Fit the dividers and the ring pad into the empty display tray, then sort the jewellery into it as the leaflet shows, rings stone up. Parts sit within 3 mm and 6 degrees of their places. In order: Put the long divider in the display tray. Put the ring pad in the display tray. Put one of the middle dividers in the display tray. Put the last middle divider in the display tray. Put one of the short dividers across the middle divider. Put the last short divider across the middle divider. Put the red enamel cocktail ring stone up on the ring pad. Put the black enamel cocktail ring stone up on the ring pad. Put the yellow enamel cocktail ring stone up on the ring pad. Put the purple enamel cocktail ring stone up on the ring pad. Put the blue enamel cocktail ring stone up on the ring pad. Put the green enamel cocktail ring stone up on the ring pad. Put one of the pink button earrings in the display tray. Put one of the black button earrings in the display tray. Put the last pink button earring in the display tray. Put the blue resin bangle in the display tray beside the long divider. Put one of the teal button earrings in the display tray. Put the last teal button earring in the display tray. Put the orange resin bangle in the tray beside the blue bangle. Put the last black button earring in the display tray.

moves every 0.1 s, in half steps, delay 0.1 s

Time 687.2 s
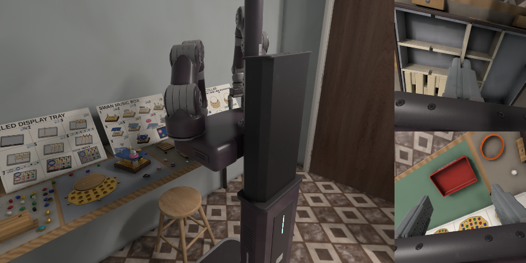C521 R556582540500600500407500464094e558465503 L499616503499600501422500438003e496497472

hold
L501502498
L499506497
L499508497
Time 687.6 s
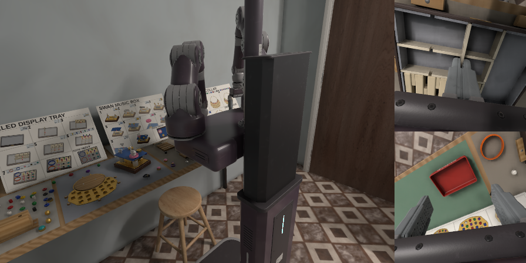C521 R556582540500600500407500464094e558465503 L499617503499600501422500438003e496497472

L499506497
L501502498
hold
hold
L499500497500500500510
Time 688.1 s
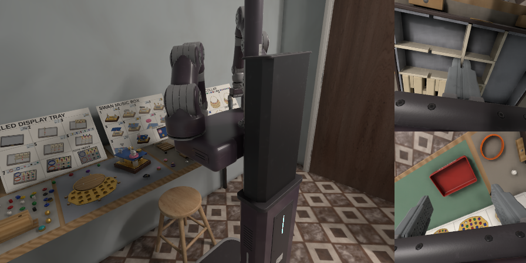C521 R556582540500600500407500464094e558465503 L499618503500600501422500438003e496498472

hold
L501498498
hold
hold
hold
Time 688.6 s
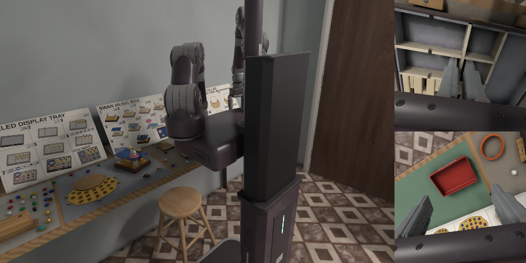C521 R556582540500600500407500464094e558465503 L499618503499600501422500438013e496498473

L499486497
L497470497502502501500
L487458502500510500500
L469454511500522500500
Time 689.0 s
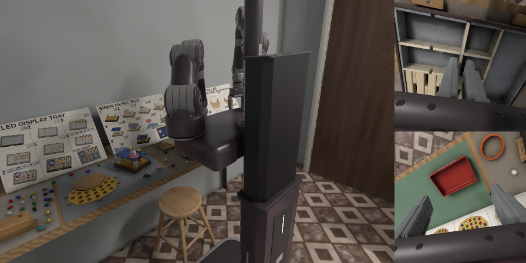C521 R556582540500600500407500464094e558465503 L498612504499600501420500440013e495494470

L444464522500542500500
L423480529498558499503
L412490538498568499500
L407496539500572500500
